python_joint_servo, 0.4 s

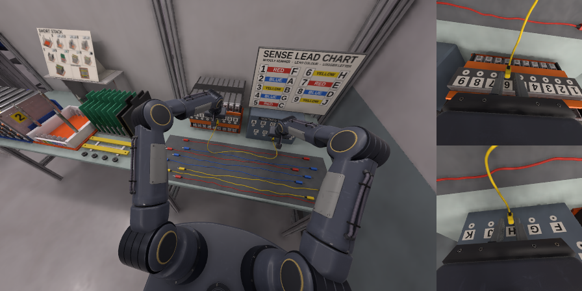R joints 2 56 6 69 -47 32 32, 708 -197 77, 49 -1 -87, 2 100 0, 22. L joints 0 55 17 61 -49 50 32, 710 158 148, 43 2 -90, -4 100 0, 22. Torso joints 531. Base. Camera 51 16 718, 63 13 -77, 20 -98 0
right.servo_j([0.038, 0.977, 0.109, 1.205, -0.820, 0.565, 0.551])
right.gripper.move(0.022)
left.servo_j([0.005, 0.952, 0.293, 1.065, -0.855, 0.881, 0.552])
left.gripper.move(0.022)
torso.move(0.531)
base.move(0.000, 0.000, 0.000)

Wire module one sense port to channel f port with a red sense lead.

right.servo_j([-0.060, 0.888, -0.054, 1.306, -0.829, 0.584, 0.860])
left.servo_j([-0.048, 0.848, 0.179, 1.176, -0.872, 0.905, 0.846])
